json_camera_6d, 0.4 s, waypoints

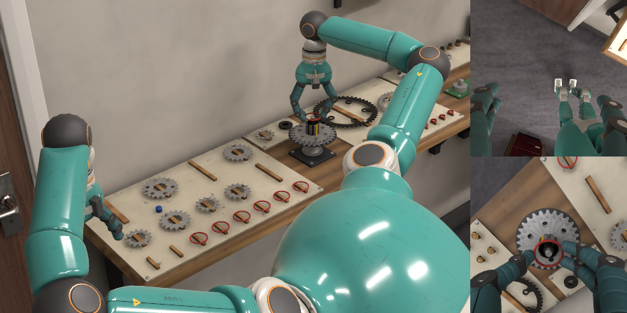R 197 -109 1931, 3 87 50, -100 4 -1, 33, tips 0 -27 145, 12 24 146, -12 22 146. L -241 169 1267, 5 84 53, 50 -48 72, 126, tips 0 75 145, 12 -74 147, -12 -74 147. Base. Camera 1913, -5 -84 -53
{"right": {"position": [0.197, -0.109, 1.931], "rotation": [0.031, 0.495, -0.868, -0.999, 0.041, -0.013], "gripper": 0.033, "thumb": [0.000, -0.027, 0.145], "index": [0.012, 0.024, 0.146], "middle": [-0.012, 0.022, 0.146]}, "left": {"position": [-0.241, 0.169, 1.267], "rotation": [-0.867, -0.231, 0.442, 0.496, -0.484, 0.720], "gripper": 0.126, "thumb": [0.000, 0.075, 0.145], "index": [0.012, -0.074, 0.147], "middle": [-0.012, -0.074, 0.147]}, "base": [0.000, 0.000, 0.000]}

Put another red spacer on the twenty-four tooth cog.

{"right": {"position": [0.197, -0.101, 1.935], "rotation": [0.031, 0.501, -0.865, -0.999, 0.042, -0.011], "gripper": 0.018, "thumb": [0.000, -0.022, 0.145], "index": [0.012, 0.020, 0.146], "middle": [-0.012, 0.019, 0.145]}, "left": {"position": [-0.241, 0.169, 1.266], "rotation": [-0.867, -0.231, 0.442, 0.496, -0.484, 0.721], "gripper": 0.126, "thumb": [0.000, 0.075, 0.145], "index": [0.012, -0.074, 0.147], "middle": [-0.012, -0.074, 0.147]}, "base": [0.000, 0.000, 0.000]}
